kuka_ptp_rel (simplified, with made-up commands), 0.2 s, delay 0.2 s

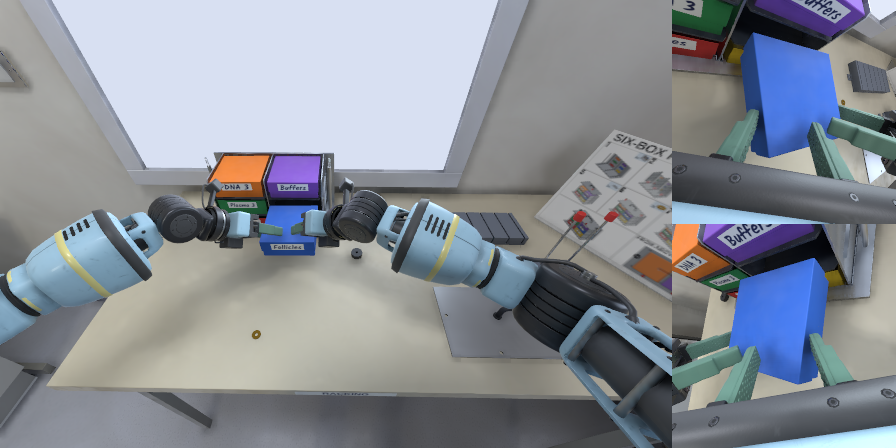R joints 80 15 -72 83 48 -49 56, 601 67 136, 49 55 -67, 32 -83 -45, 57. L joints 75 46 -66 94 75 -42 28, 600 162 134, 48 -57 -66, -35 -82 45, 56. Torso joints 470. Base. Head 0 44. Camera 153 0 593, 72 0 -70, 0 -100 0

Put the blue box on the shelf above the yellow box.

R: PTP_REL {A1 0.47, A2 -0.73, A3 0.34, A4 -2.38, A5 1.75, A6 0.74, A7 -1.78}
R: GRIP(55.1)
L: PTP_REL {A1 0.83, A2 -1.27, A3 0.17, A4 -2.55, A5 1.79, A6 -0.98, A7 -2.17}
L: GRIP(54.7)
